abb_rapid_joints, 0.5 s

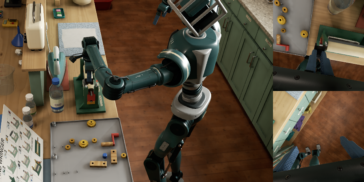R joints 132 75 -106 131 -78 93 -125, 356 -289 1193, 26 1 -96, 0 -100 -1, 110. L joints 101 69 -93 108 -85 96 -102, 422 342 1111, 0 1 -100, 63 -78 -1, 11. Torso joints 488. Base. Camera -415 1521 2286, 33 -68 -65, -86 -50 9
T_ROB_R: MoveAbsJ [132.0,75.4,-105.9,130.8,-78.1,92.8,-125.0], vmax, fine, tool0;
T_ROB_R: g_MoveTo 110.0;
T_ROB_L: MoveAbsJ [101.1,69.0,-93.0,107.7,-84.6,96.3,-102.0], vmax, fine, tool0;
T_ROB_L: g_MoveTo 11.3;
Set_torso [487.8];
Set_base [0.0,0.0,0.0];

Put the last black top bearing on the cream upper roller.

T_ROB_L: MoveAbsJ [99.8,65.7,-92.8,108.4,-84.6,94.7,-96.8], vmax, fine, tool0;
T_ROB_L: g_MoveTo 0.0;
Set_base [-0.2,-0.1,0.0];
